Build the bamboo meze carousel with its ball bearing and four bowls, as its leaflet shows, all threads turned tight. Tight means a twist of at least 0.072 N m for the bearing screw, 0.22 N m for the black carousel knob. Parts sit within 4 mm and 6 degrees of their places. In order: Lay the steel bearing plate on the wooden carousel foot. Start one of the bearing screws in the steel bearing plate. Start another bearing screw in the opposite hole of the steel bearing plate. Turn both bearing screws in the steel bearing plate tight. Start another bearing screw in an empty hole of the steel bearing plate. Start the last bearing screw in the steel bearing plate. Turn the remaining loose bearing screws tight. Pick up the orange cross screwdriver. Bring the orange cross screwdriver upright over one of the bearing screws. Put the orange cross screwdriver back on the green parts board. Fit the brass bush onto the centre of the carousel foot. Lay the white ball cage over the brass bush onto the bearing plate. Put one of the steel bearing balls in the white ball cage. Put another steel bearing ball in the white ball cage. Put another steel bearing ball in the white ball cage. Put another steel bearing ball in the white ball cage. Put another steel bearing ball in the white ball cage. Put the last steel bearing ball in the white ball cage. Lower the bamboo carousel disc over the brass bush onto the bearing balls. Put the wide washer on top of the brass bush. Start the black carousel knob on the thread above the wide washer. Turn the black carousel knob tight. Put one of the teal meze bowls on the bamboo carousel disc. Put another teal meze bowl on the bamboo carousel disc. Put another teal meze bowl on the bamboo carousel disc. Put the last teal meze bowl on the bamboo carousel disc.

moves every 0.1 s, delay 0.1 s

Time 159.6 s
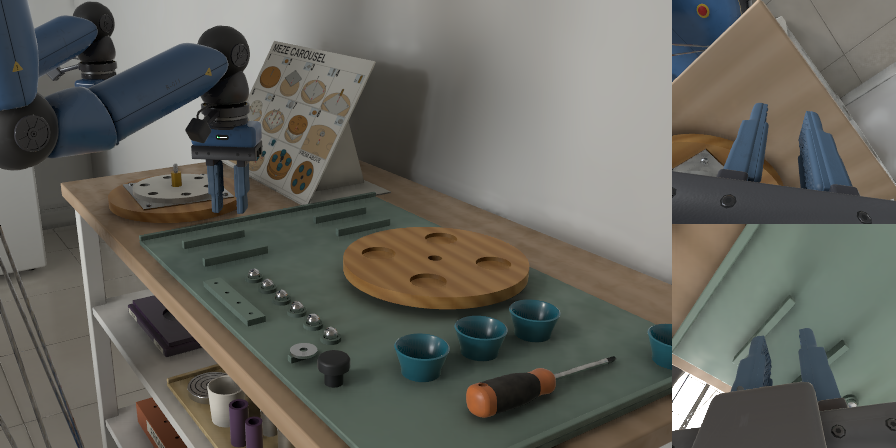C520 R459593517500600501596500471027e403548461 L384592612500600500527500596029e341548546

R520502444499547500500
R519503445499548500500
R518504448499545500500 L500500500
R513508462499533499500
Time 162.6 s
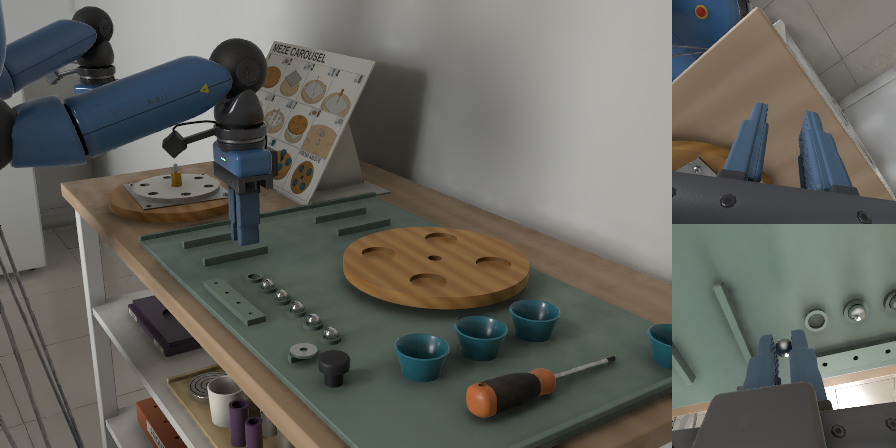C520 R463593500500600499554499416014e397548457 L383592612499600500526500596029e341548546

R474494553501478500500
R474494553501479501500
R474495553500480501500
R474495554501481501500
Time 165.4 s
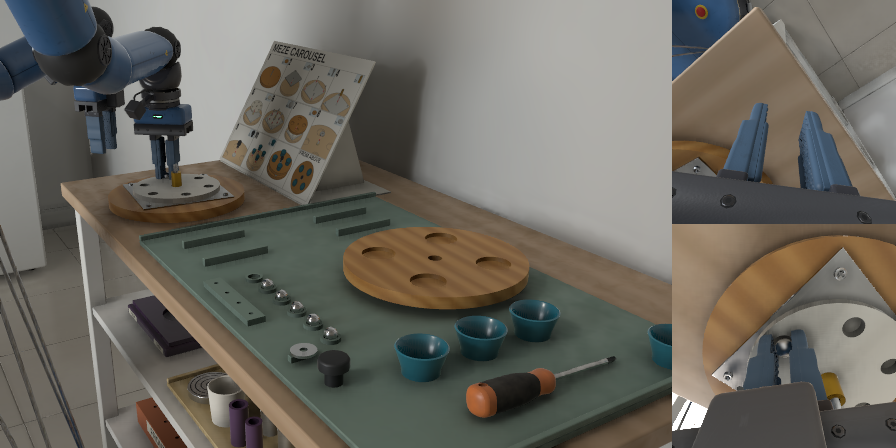C520 R419599590500600500599500486014e408532511 L383592612499600500526500596029e341548546

hold
hold
hold
hold
R500489500
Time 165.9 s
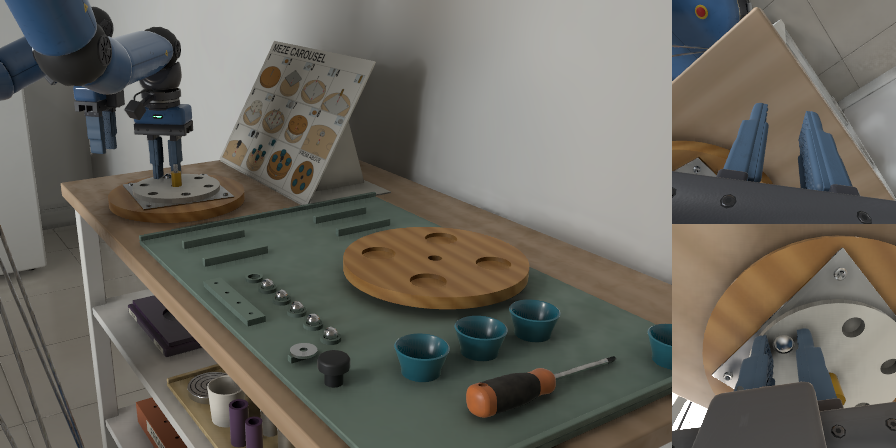C520 R419599590500600500599500486023e408532511 L383592612499600500526500596029e341548546

R501478499
R504472491
R509472481500501500500
R517482466500503500500
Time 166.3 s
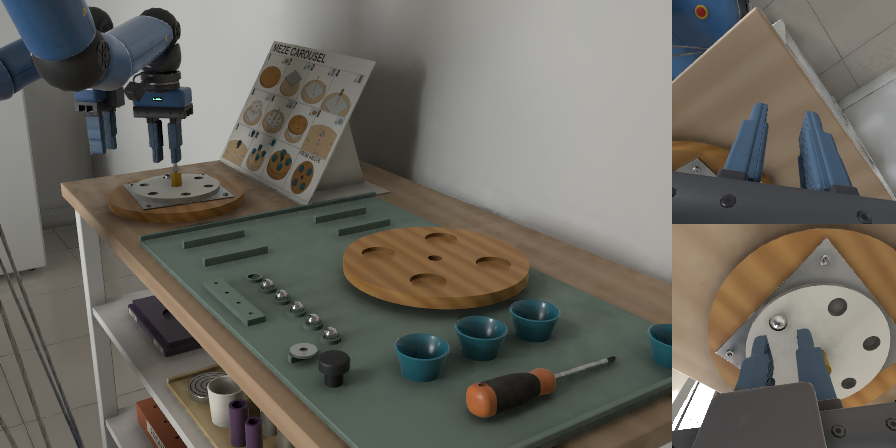C520 R421588586500600500599500486023e408535507 L383593612500600500526500596029e341548546

R524494453500505500504
R526500447500506500500
R526502447499506500505
R526504447499507500500
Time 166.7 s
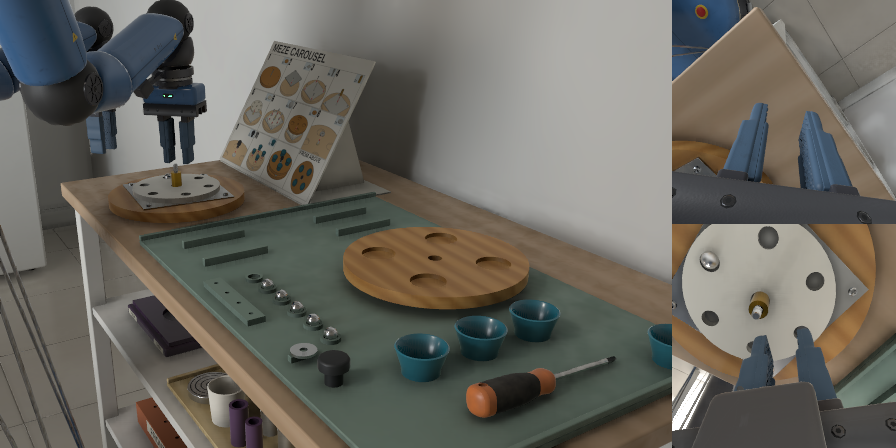C520 R432587564500600501598500478023e409543488 L383592612500600500526500596029e341548546

R526505447499509500500
R526505448499510500500
R526505448499510500500
R526505447500511500500
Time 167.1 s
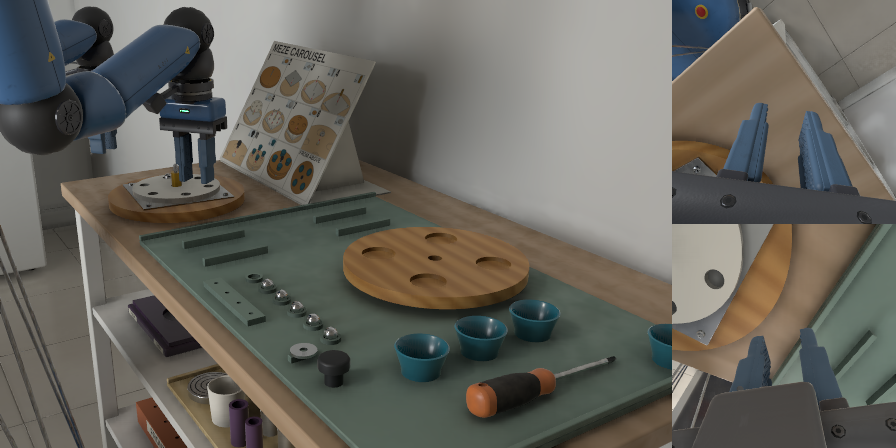C520 R443589541500600500593500464028e407547472 L383592612500600500526500596029e341548546

R526505446500513500500
R526505447499515499500
R526505448499516499500
R527505448499516500500
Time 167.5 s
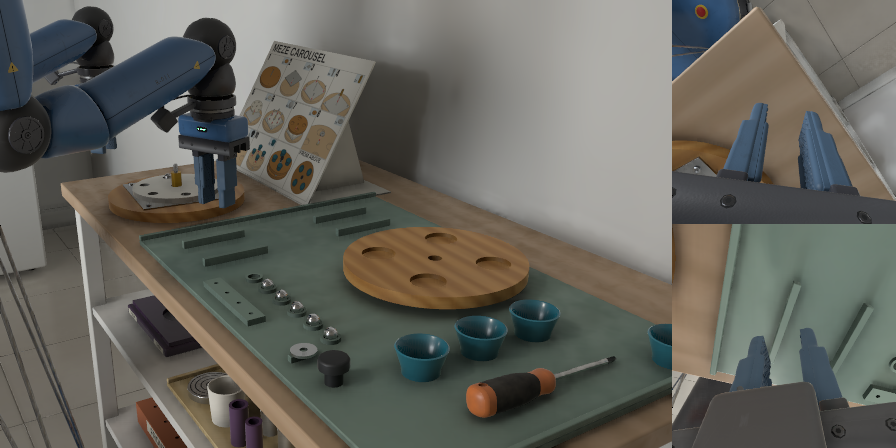C520 R455591518500600501583501445028e402548460 L383592612500600500526500596029e341548546

R527504448499517500500
R526504447499518499500
R526505447499519499500
R526505448499519499500
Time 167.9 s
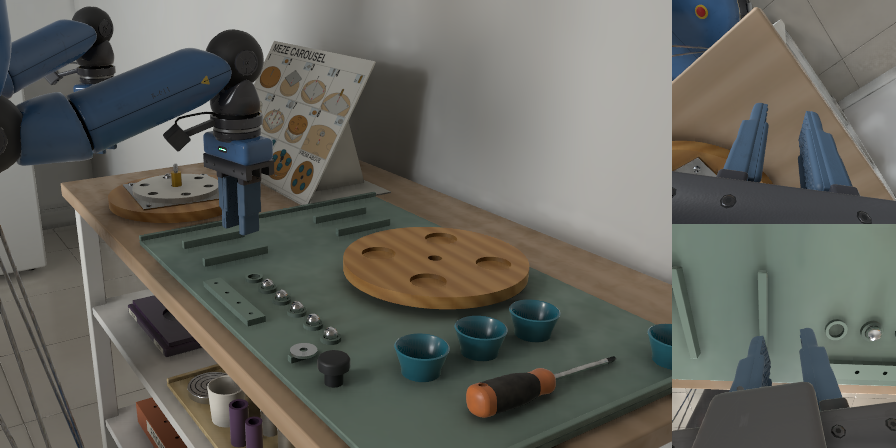C520 R467593494500600501565501424028e397548458 L383592612500600500526500596029e341548546

R524506452499518500500
R518510465499513500500
R511513480499507499500
R505509491
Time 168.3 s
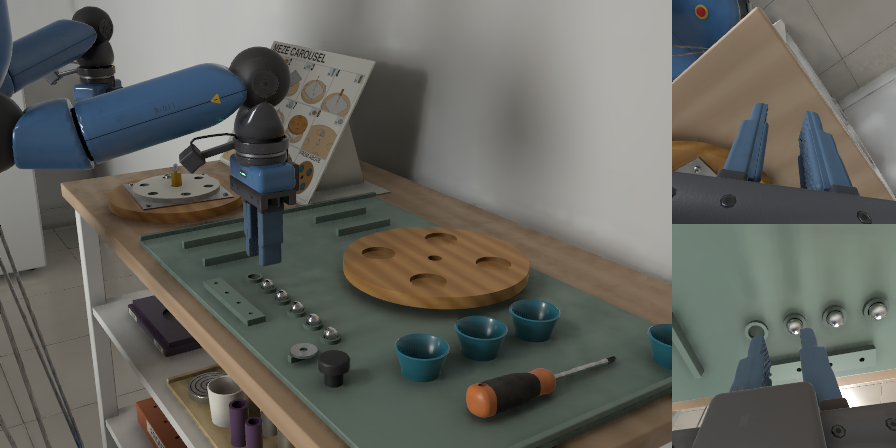C520 R475597479500600501549501413028e398548459 L383592612500600500526500596029e341548546

R501503497
hold
R500500500
hold
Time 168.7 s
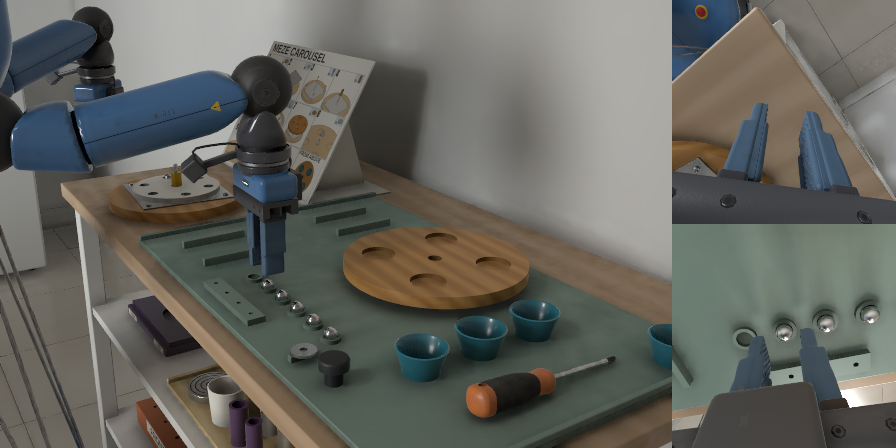C520 R475598478500600500549500413028e398548459 L383592612500600500526500596029e341548546

hold
R501500500
hold
R501500500
hold
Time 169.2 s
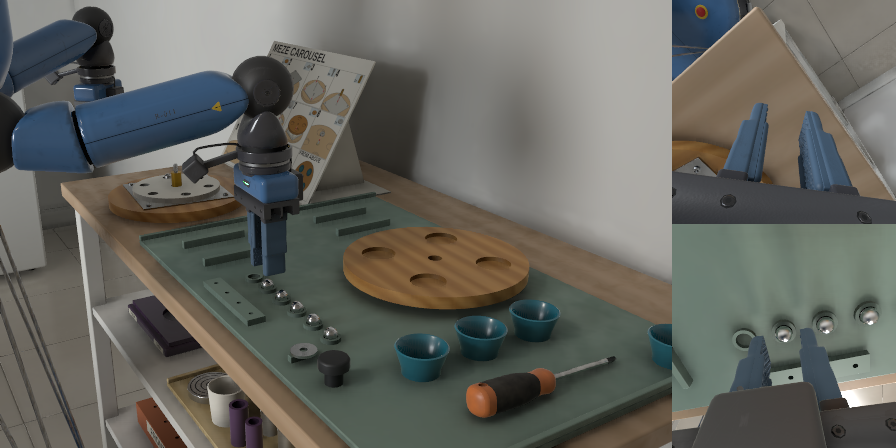C520 R475598478500600500549500413028e398548459 L383592612499600500526500596029e341548546

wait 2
R499506500
R498512500
R499514500
R500512500
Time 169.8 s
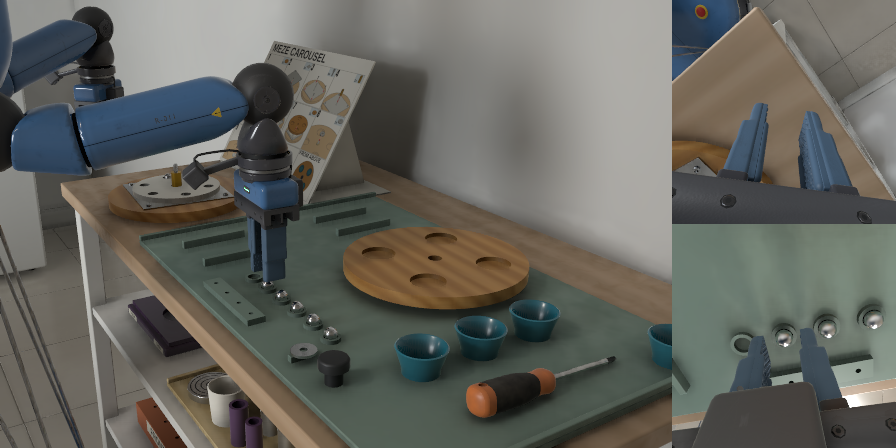C520 R475601478500600500549500413028e397548459 L383592612499600500526500596029e341548546

R500506500
hold
R500500500
R500500500500500500472
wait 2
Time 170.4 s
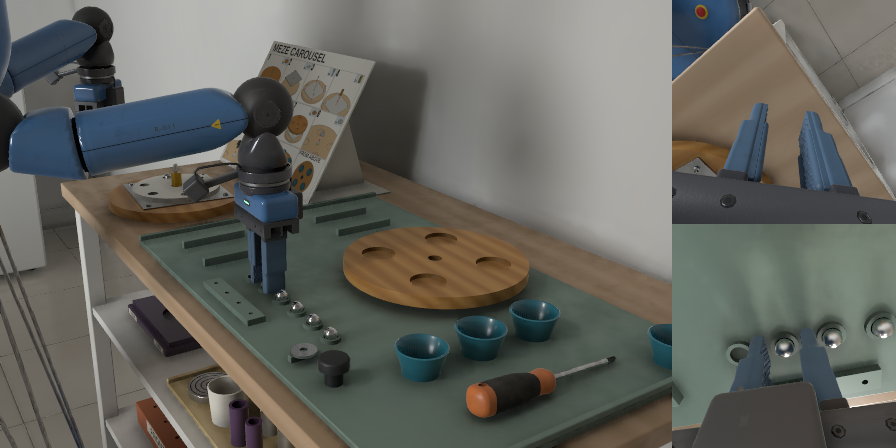C520 R475604478500600500549500413028e397548459 L383592612499600500526500596029e341548546

hold
hold
hold
hold
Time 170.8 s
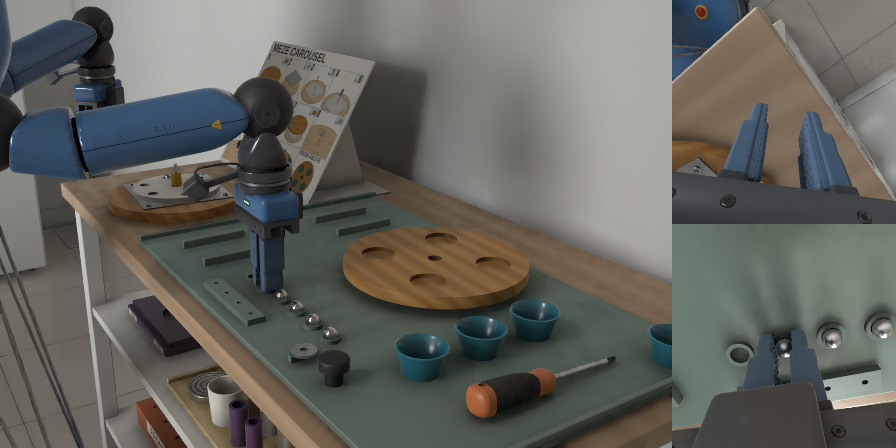C520 R475604478500600500549500413014e397548459 L383592612499600500526500596029e341548546

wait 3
R499489500
R498478503500499500500
R493477518500493500500
R488482534500486500500
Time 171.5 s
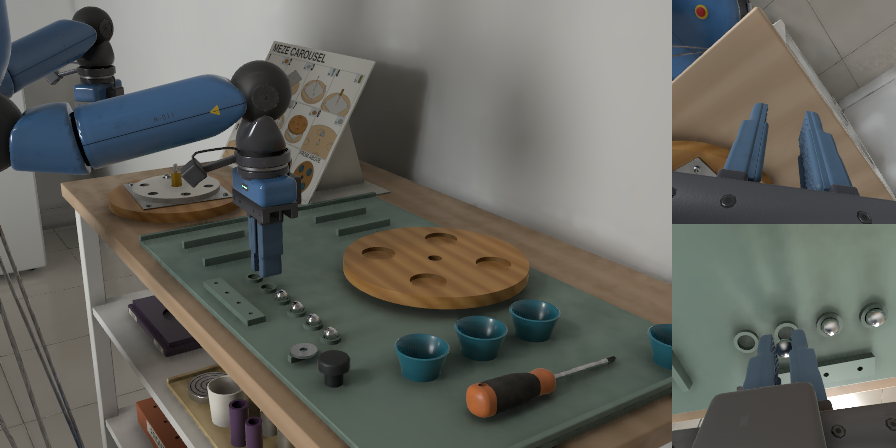C520 R474597482501600500553500415014e397548458 L383592612499600500526500596029e341548546

R483490546500482501500
R481496553500479501500
R480498555501479500500
R480498556501479500500
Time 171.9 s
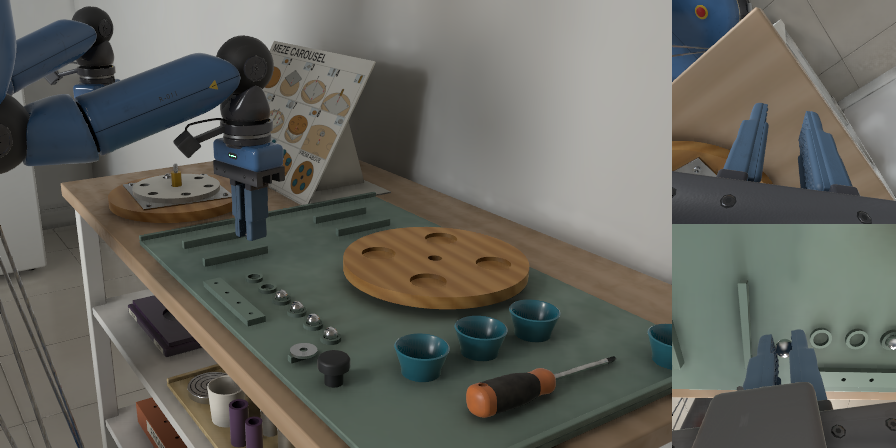C520 R465594504501600499576499435014e400548459 L383592612499600500526500596029e341548546

R480498556501480501500
R479499555501481501500
R479499555501482501500
R479498556501483500500
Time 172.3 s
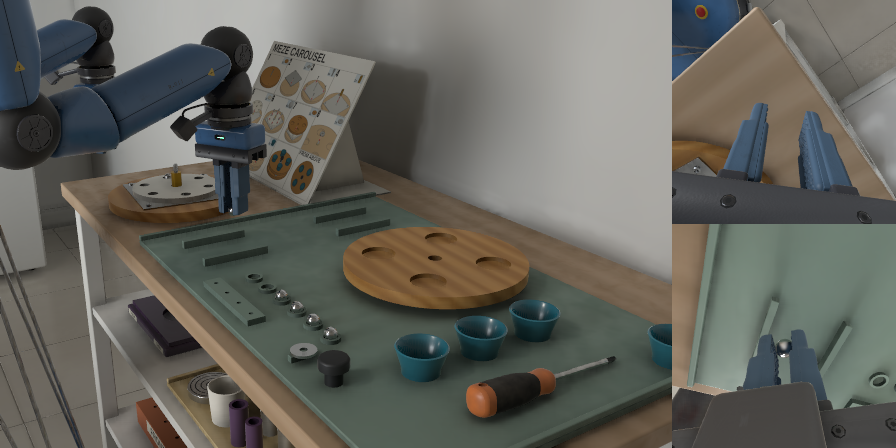C520 R456593528500600499592500460014e407548467 L383592612499600500526500596029e341548546

R480498556500485500500
R480498556500486501500
R480498556501487501500
R480498556501488500500
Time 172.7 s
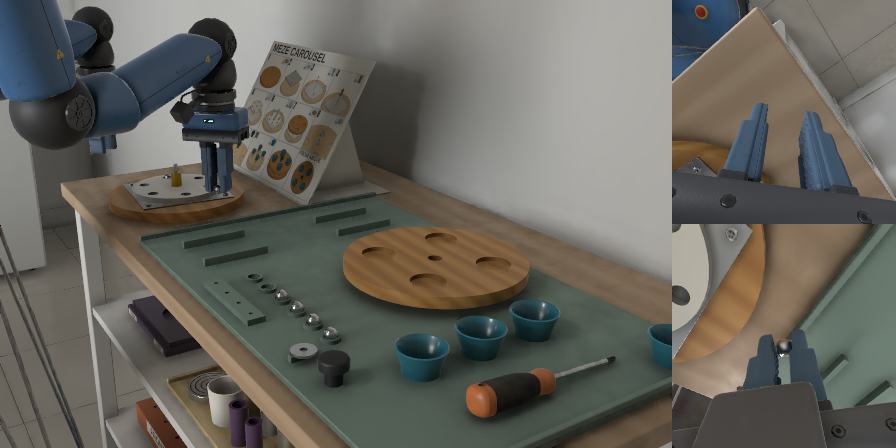C520 R447592553500600499598500481014e412544482 L383592612499600500526500596029e341548546

R480498556501490500500
R479498556501491500500
R479498555501491500500
R481499552500492500500
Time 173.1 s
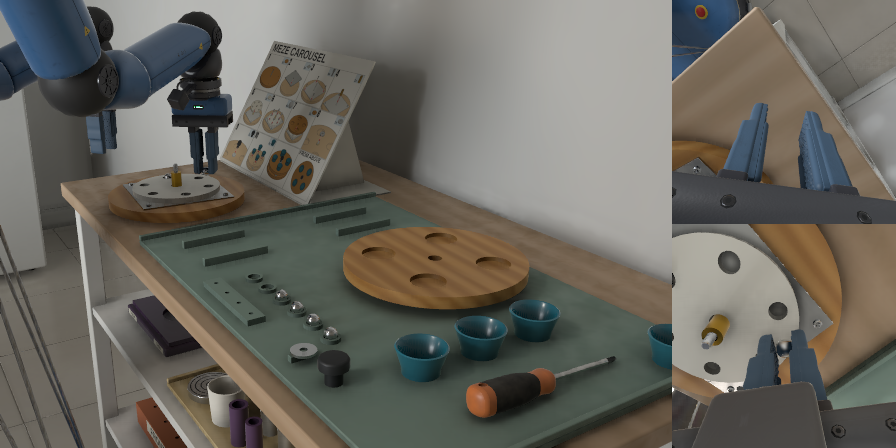C520 R437591578501600500600499496014e414537502 L383592612499600500526500596029e341548546

R487505538500494501500
R493510521501497501500
R497508508
R499502502
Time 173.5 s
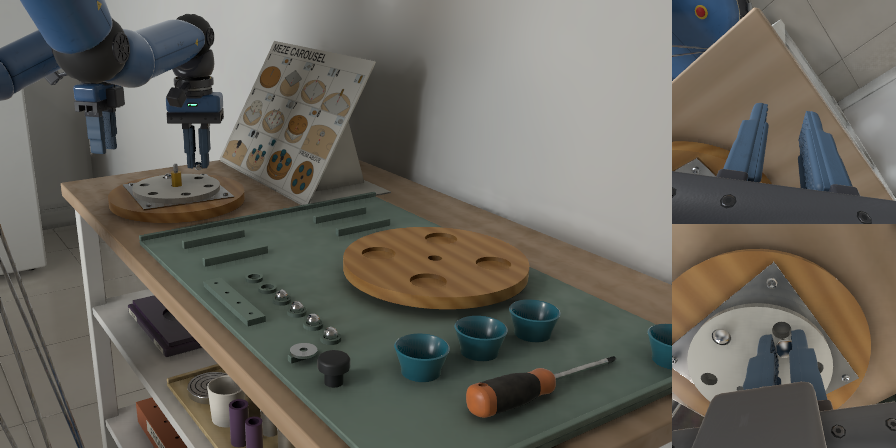C520 R433594589500600500600500501014e414531512 L383593613499600500526500596029e341548546

hold
hold
R500506501
R499511501
